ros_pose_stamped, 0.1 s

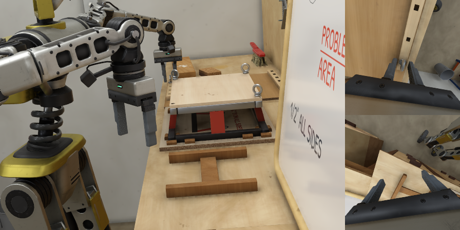R 360 -301 163, 0 0 -100, -77 64 0, 99. L 175 722 45, 0 0 -100, -98 -20 0, 31. Base. Camera 694 -1250 492, -25 93 -28, 97 23 -10
right_pose: {position: {x: 0.3599, y: -0.3008, z: 0.1630}, orientation: {x: 0.422, y: -0.906, z: 0.001, w: 0.002}}
right_gripper: {position: 0.0989}
left_pose: {position: {x: 0.1753, y: 0.7215, z: 0.0451}, orientation: {x: -0.775, y: 0.632, z: -0.002, w: 0.001}}
left_gripper: {position: 0.0307}
base: {forward: 0.0000, left: 0.0000, turn_left: 0.000}

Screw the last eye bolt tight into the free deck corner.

left_pose: {position: {x: 0.1754, y: 0.7216, z: 0.0452}, orientation: {x: -0.775, y: 0.632, z: -0.002, w: 0.001}}
left_gripper: {position: 0.0000}
